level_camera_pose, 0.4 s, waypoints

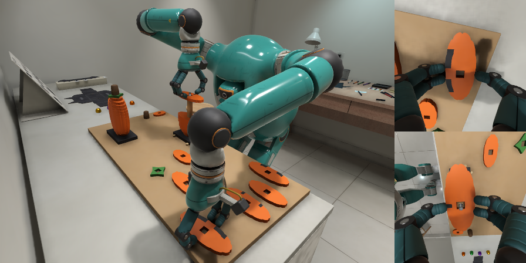R -21 224 742, 0 100 0, -78 0 -63, 44, tips 0 -31 130, 12 30 131, -12 30 131. L 20 385 313, -1 100 0, -69 -1 -73, 51, tips 0 35 132, 12 -33 132, -12 -34 133. Base. Camera 1206, 1 44 90, 100 -1 0
R495556436500600500422500437044t500500500i500500500m500500500 L505596328499600500431499427051t500500500i500500500m500500500 B500500500

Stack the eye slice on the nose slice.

R495568436500600500422500437030t500508497i500493498m500494498 L505596328499600500432499427052t500500499 B501501500
